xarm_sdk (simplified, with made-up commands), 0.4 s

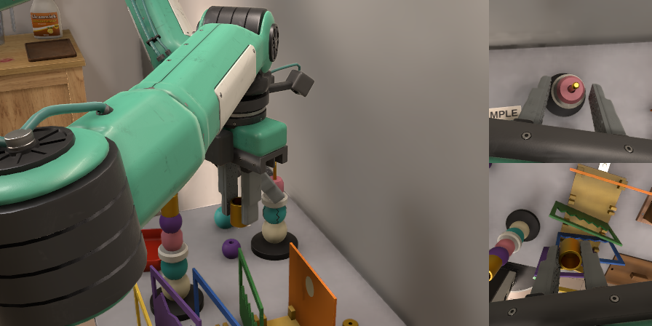R 529 -254 198, -1 0 -100, 49 -87 0, 23. L 637 -64 115, 57 -10 -82, -18 -98 0, 45. Camera 344 -905 590, 25 86 -44, 96 -29 -2
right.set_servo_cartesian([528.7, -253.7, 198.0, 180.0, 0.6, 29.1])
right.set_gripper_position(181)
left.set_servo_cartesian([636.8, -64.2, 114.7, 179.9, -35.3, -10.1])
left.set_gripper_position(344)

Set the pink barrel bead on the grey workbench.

right.set_servo_cartesian([528.7, -253.7, 198.3, 180.0, 0.6, 29.1])
right.set_gripper_position(4)
left.set_servo_cartesian([637.4, -64.1, 114.7, 180.0, -35.2, -10.2])
left.set_gripper_position(141)
